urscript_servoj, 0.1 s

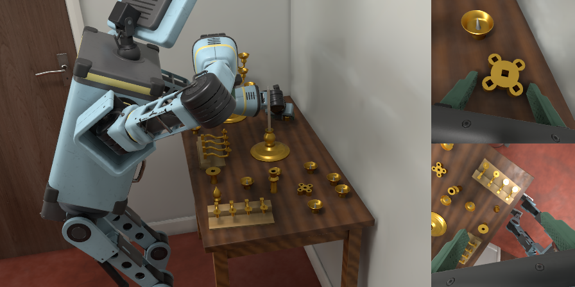R joints 148 42 -94 127 -59 90 -51, 338 -150 383, 0 0 -100, -70 -71 0, 110. L joints 73 12 -15 34 -24 -64 74, 689 468 19, 32 63 -71, 89 -45 0, 76. Torso joints 432. Base. Camera 179 -1474 1055, 9 86 -50, 99 -15 -8
servoj([2.5836, 0.7321, -1.6423, 2.2106, -1.0235, 1.5740, -0.8966]) # right
rq_move(0) # right
servoj([1.2776, 0.2134, -0.2548, 0.5972, -0.4258, -1.1257, 1.2993]) # left
rq_move(79) # left
set_torso([0.432])
set_base([0.000, 0.000, 0.0000])

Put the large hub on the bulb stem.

rq_move(171) # left
